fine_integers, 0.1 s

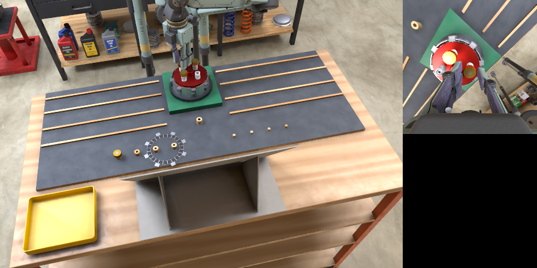R 510 -20 143, 0 0 -100, -77 -63 0, 31. Base. Camera 1438 -110 926, -60 10 -79, 20 98 -3
51015,-1966,14345,28401,-13424,-31,3094,0,0,0

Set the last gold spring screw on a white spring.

51629,-2531,16469,28716,-12736,-27,3098,-13,0,0
